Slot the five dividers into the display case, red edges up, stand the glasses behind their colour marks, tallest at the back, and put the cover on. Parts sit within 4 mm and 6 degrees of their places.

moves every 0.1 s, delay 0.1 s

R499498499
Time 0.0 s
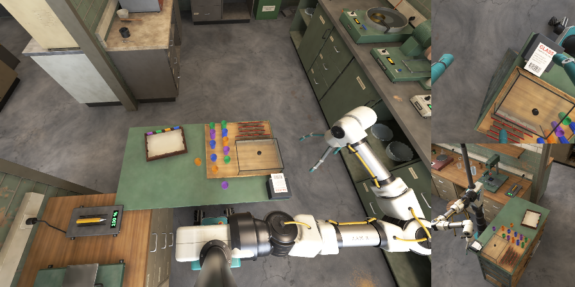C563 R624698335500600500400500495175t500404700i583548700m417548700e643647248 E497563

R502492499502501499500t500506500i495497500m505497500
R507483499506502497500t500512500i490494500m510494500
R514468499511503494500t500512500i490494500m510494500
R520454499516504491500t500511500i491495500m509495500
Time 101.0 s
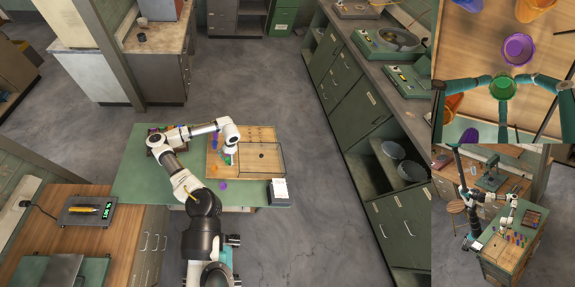C559 R521750372501600500597499476042t500473699i524514700m476513700e433677354 E412558

Rt500512497i485492495m515491495
R501493499t500518495i479489493m522488493
R501483499m522488492
R500467499
R498452500t500514496m522487492
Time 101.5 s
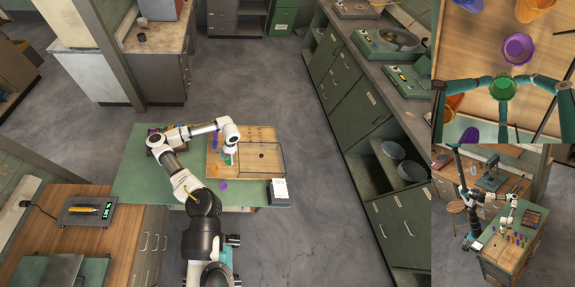C559 R521748372501600500597499476038t500475699i522513699m477513699e433676354 E412558

R488447505e493480499
R471452514e480474489
R454464523
R442477529
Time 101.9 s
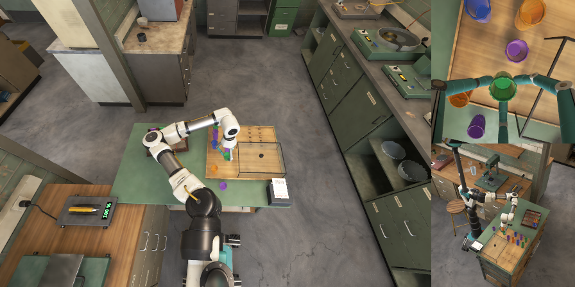C559 R517733373501600500597499476038t500475698i522513699m477513699e430671353 E412558

R437487531
R435494532
R435497532
R434498533
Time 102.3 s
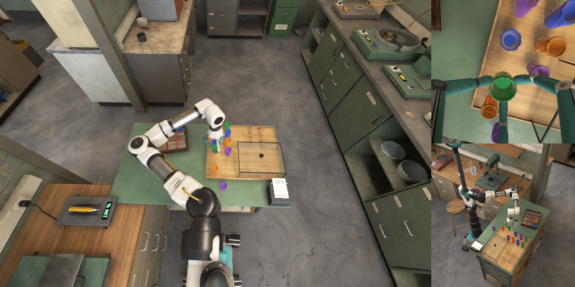C559 R498728384501600499597499476038t500475698i522513699m477513699e419667342 E412558

R434498533
R434498533
R435499532501500501500
R435499532i480490493m521486492
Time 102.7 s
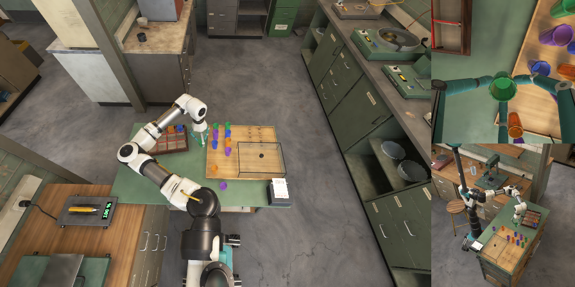C559 R477727395501600499597499476038t500475698i522513699m477513699e412666333 E412558

R435499532
R435498532
R435498532
R435498532
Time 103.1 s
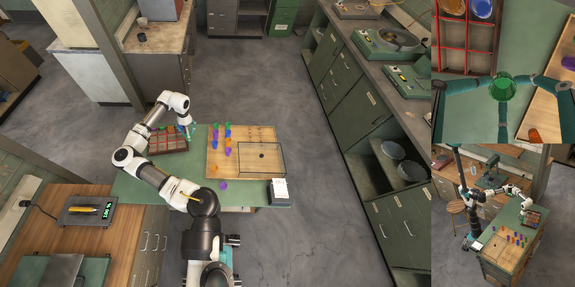C559 R456728406501600499597499476038t500475699i521513699m477513699e409664329 E412558

R435499532
R435499532
R435501532
R436503532
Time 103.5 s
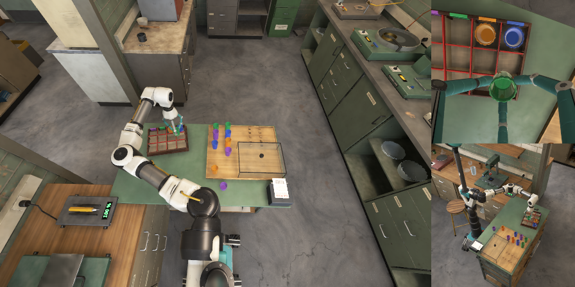C559 R434728417501600499597499476038t500475699i521513699m477513699e410663330 E412558

R438509531
R443516528
R455523522
R470526514
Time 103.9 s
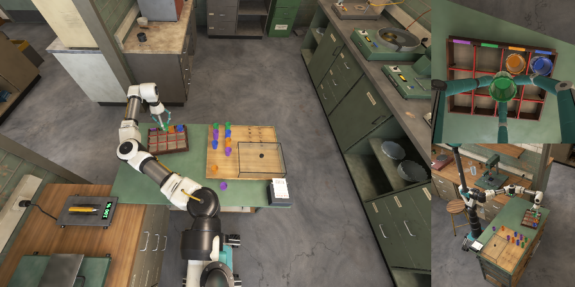C559 R414730427501600499597499476038t500475699i521513699m477513699e414662337 E412558

R484523507
hold
hold
hold
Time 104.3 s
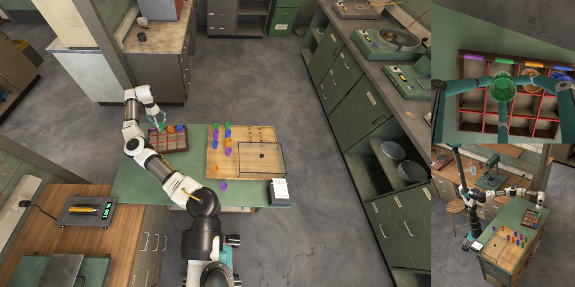C559 R405738431501600500597499476038t500475699i521513699m477513699e418665341 E412558

hold
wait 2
Ri481490494m522488493
R502498498
hold
